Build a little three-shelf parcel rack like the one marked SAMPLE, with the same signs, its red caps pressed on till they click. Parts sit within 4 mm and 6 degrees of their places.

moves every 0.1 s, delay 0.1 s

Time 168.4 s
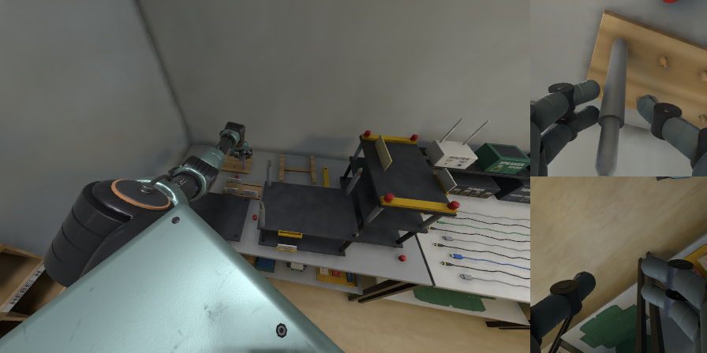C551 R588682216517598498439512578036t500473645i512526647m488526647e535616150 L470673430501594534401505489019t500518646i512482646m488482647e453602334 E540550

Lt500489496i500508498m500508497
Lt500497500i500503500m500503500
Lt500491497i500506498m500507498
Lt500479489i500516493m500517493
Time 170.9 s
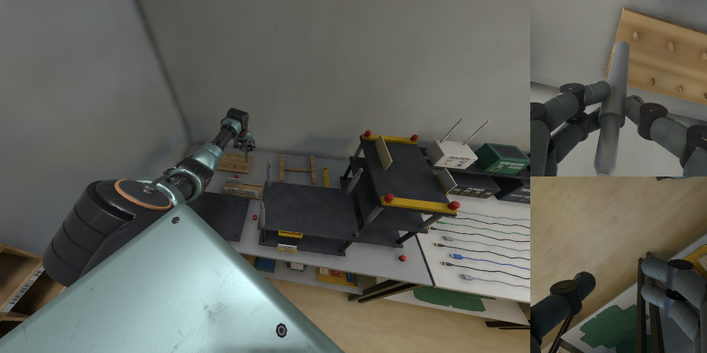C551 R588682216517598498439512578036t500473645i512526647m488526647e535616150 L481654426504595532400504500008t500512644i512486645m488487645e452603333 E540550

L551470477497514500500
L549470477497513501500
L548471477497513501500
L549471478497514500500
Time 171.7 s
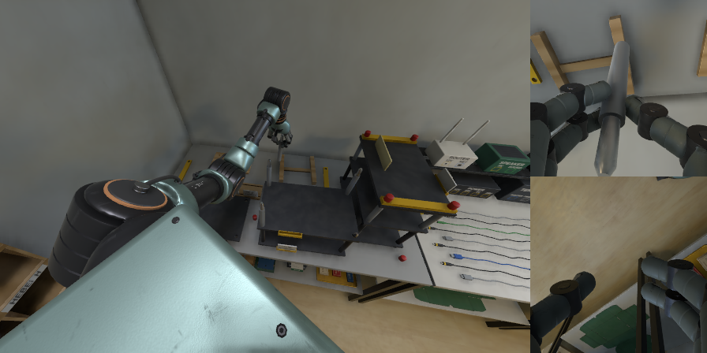C551 R588682216517598498439512578036t500473645i512526647m488526647e535616150 L523630408513597521408504539008t500512644i512486645m488487645e478601332 E540550

L538476482497511500500
L527483487498508500500
L515490492499504500500
L506495496
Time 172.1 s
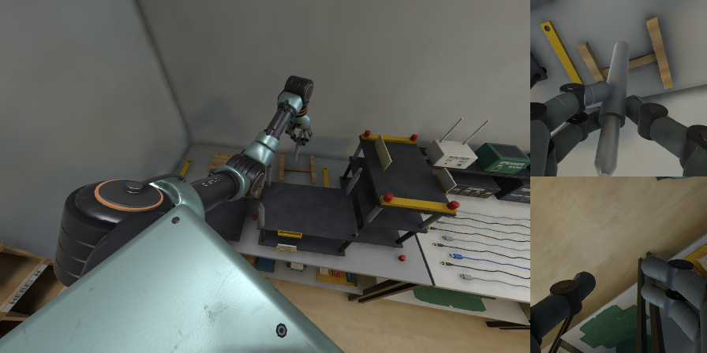C551 R587682216517599498439512578036t500473645i512526647m488526647e534616150 L537622401515598516414505551008t500512644i512486645m488487645e488596332 E540550

hold
hold
hold
hold
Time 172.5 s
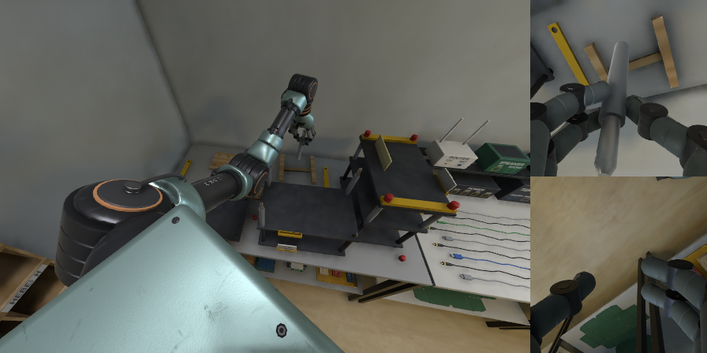C551 R587682216517599498439512578036t500473645i512526647m488526647e535616150 L538622401515598516414505551008t500512644i512486645m488487645e488596332 E540550

hold
L499500499
hold
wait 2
B498498500
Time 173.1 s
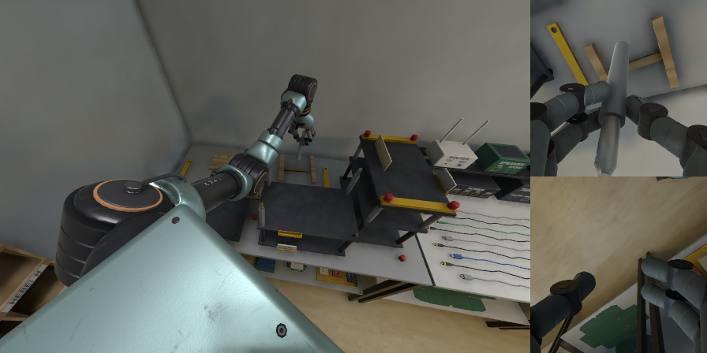C551 R587682216517599498439512578036t500473645i512526647m488526647e535616150 L538622401515598516414505551008t500512644i512486645m488487645e488596331 E540550

B490491500
B480481500
B470472500
B462465500
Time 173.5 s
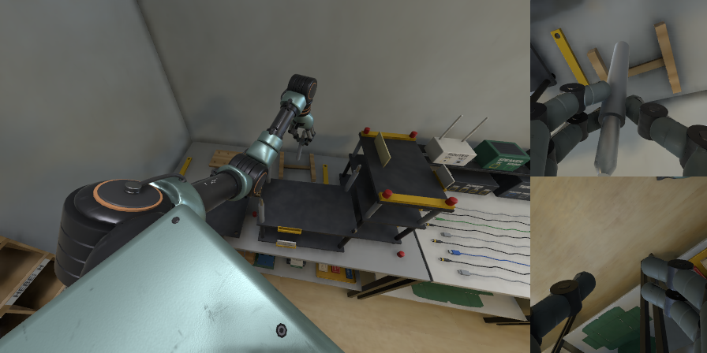C551 R587682214517598497439513578036t500473645i512526647m488526647e535615147 L538623400515598515414505551008t500512644i512486645m488487645e488596329 E540550

B456459500
B454457500
B455457500
B459461500
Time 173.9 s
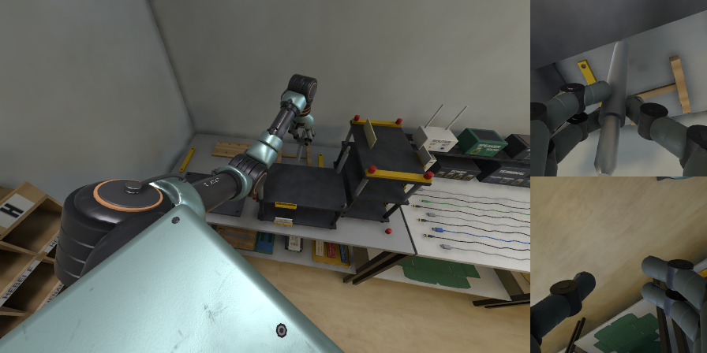C550 R587682216517599498439512578036t500473645i512526647m488526647e535616151 L538622401515598516414505551008t500512644i512486645m488487645e488597333 E540550

B465466500
B473475500
B481483500
B492493500
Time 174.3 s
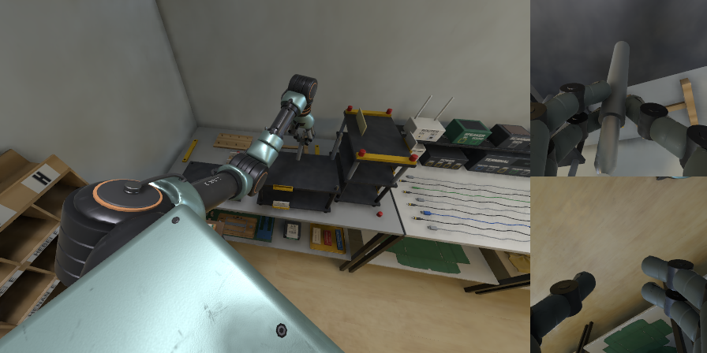C550 R587683217517599498439512578036t500473645i512526647m488526647e534616152 L538621402515598516414505551008t500512644i512486645m488487645e488596333 E540550

hold
hold
hold
hold
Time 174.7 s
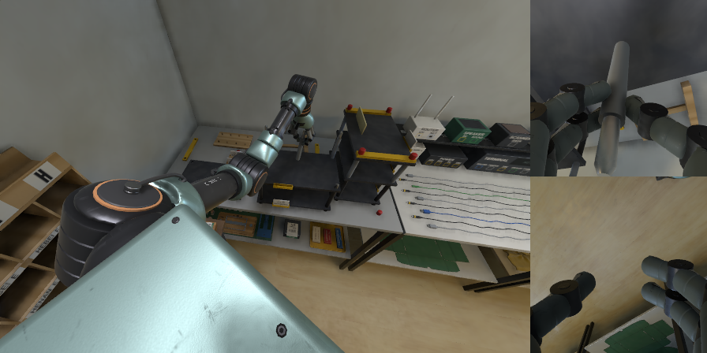C551 R588682215517599498439513578036t500473645i512526647m488526647e535616149 L538623401515598515414505551008t500512644i512486645m488487645e488596330 E540550

hold
hold
hold
hold
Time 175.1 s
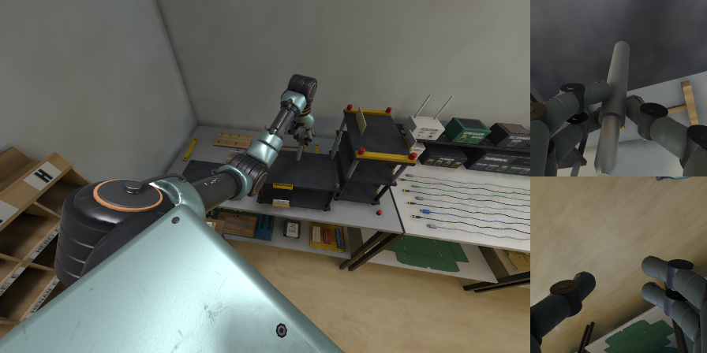C550 R587682216517599498439512578036t500473645i512526647m488526647e535616151 L538622401515598516414505551008t500512644i512486645m488487645e488596332 E540550

hold
hold
L508498490501503499500
L519498479502506498500
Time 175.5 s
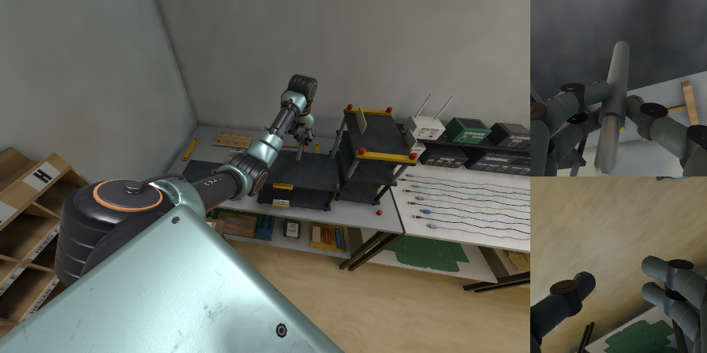C551 R587682215517599498439512578036t500473645i512526647m488526647e535616150 L539622400516597516415505552008t500512644i512486645m488487645e489597330 E540550

L531499467502510498500
L540500460503512497500
L546500456504514497500
L546500456503514497500
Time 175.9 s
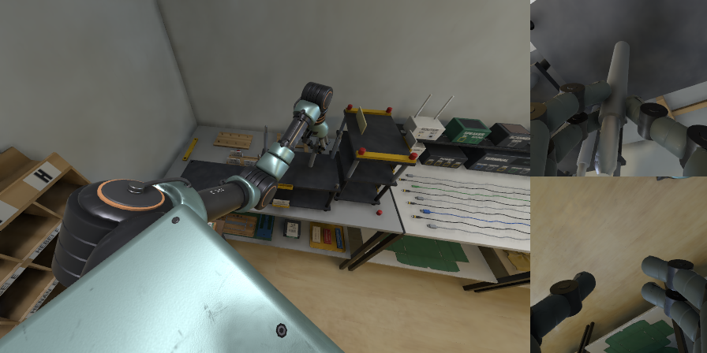C551 R587682216517599498439512578036t500473645i512526647m488526647e535616150 L555622385522596517425506566008t500512644i512486645m488487645e497602321 E540550

L543499457503514496500t500482491i500517493m500517492
L540499460503513496500
L531499469503510497500
L520499479501507498500
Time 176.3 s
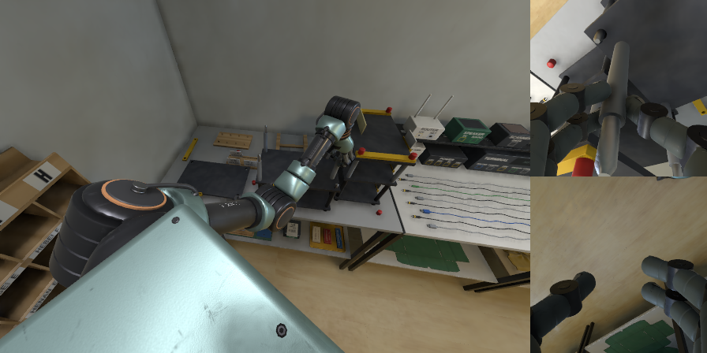C551 R587682216517599498439512578036t500473645i512526647m488526647e534616150 L572622370529594517438506578008t500512644i512486645m488488645e507604308 E540550

L509499489
L502499497
L499499500500500500500
hold
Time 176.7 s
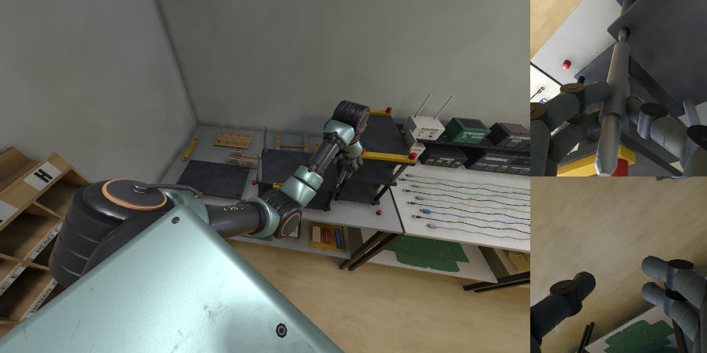C551 R587682216517599498439512578036t500473645i512526647m488526647e535616150 L575622367531594516441506580008t500512644i512486645m488488645e509604306 E540550

hold
L499502499499500502500
L499505499497500505500
L499507500
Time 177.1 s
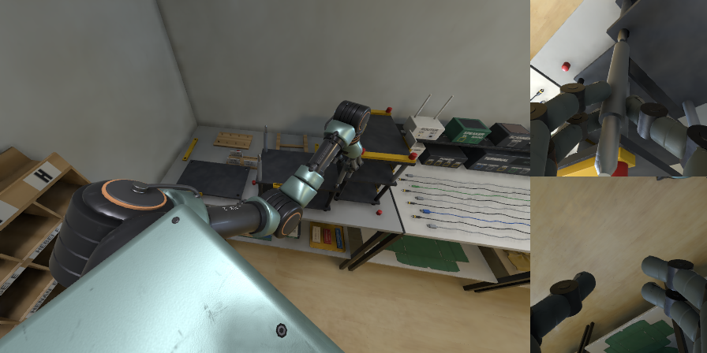C551 R587682216517599498439512578036t500473645i512526647m488526647e535616150 L575624367527595514441505580008t500512644i512486645m488488645e510603307 E540550

L498508500
L498509499
L498509499
L498511499
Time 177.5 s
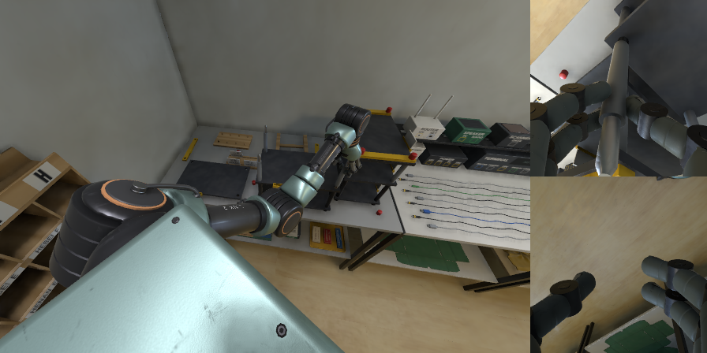C551 R587682216517599498439512578036t500473645i512526647m488526647e535616150 L575628367526596513440505580008t500512644i512486645m488488645e509604307 E540550

L498511500
L499507500
hold
hold
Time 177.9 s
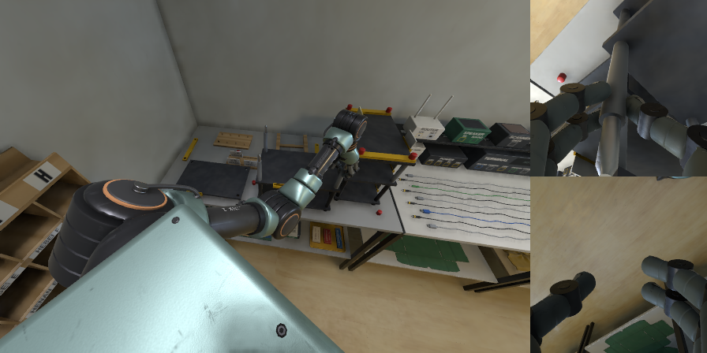C551 R587682216517599498439512578036t500473645i512526647m488526647e535616150 L575631367526596513440505580008t500512644i512486645m488488645e508605306 E540550

Lt500486494i500512495m500512495
Lt500495498i500504498m500504498
Lt500501500i500499500m500499500
Lt500502500i500498500m500498500
Lt500503500i500497500m500497500
Lt500504500i500496500m500496500
Lt500513501i500488501m500488501
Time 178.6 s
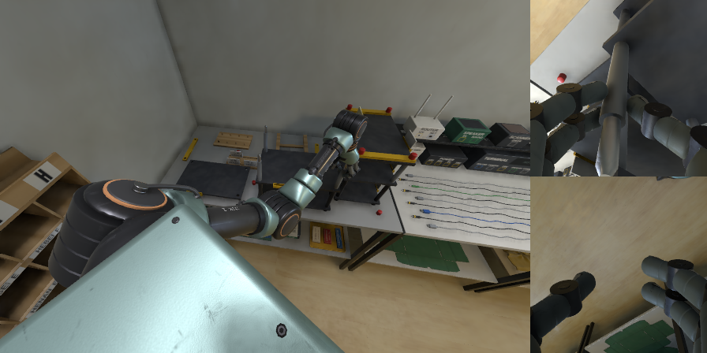C551 R587682216517599498439512578036t500473645i512526647m488526647e535616150 L575631367526596513440505580015t500516644i512482645m488484646e508605306 E540550

Li500490501
Li500494501
Li500498500
hold
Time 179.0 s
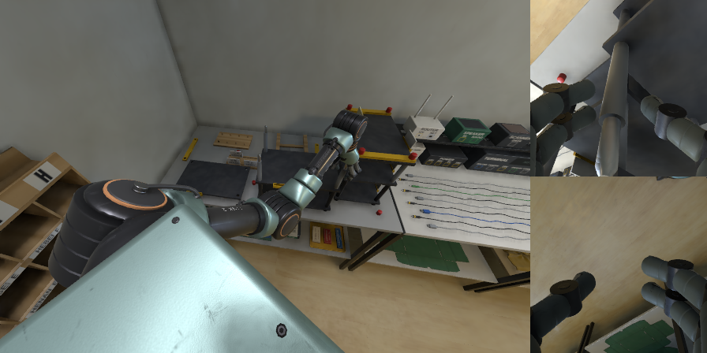C551 R587682216517599498439512578036t500473645i512526647m488526647e535616150 L575631367526596513440505580037t500527645i512474646m488473646e508605306 E540550

hold
L499497500
L499486500
L499474499
L499462499
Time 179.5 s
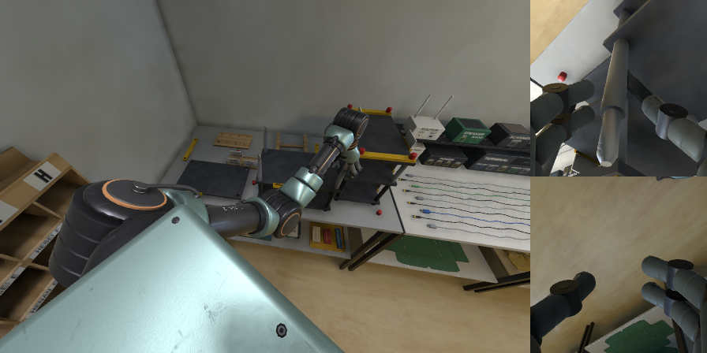C551 R587682216517599498439512578036t500473645i512526647m488526647e535616150 L575626367526596513440505580037t500527645i512473646m488473646e509603307 E540550

L497456501t500496500i500503500m500504500
L489455511503502498500i500504500m500505500
L478463522505505496500t500496500
L464483529505508497500t500496500i500504500m500504500
